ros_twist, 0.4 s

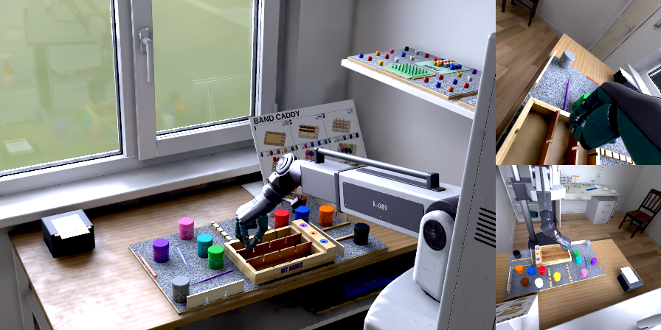R 667 -68 84, 0 1 -100, 50 87 1, 1, tips 15 41 121, 24 57 122, 7 56 122, -8 31 77, -18 32 68. Base. Camera -386 1013 1000, 64 -65 -41, -70 -71 3

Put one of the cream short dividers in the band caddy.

twist: {linear: {x: 0.002, y: 0.000, z: -0.067}, angular: {x: 0.00, y: 0.00, z: 0.00}}
gripper: {position: 0.006}
thumb: {thumb_x: 0.000, thumb_y: 0.000, thumb_z: 0.000}
index: {index_x: 0.000, index_y: 0.000, index_z: 0.000}
middle: {middle_x: -0.002, middle_y: 0.001, middle_z: 0.003}
ring: {ring_x: 0.000, ring_y: -0.001, ring_z: 0.002}
little: {little_x: -0.001, little_y: 0.000, little_z: 0.003}
cmd_vel: {linear: {x: 0.000, y: 0.000}, angular: {z: 0.000}}
